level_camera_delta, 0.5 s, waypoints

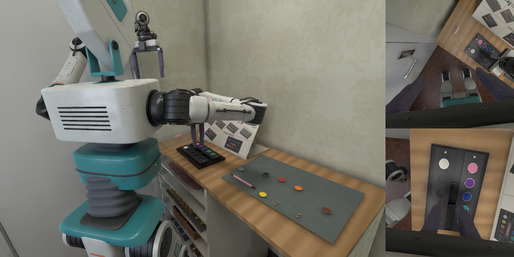R 3 401 892, 0 100 1, 87 0 49, 32. L -227 44 997, 0 100 0, 97 0 -25, 128. Base. Camera 480, -2 33 94, 100 7 0

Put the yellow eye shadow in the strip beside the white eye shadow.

R628501356499500500500 L500500500500500500500 B500500500
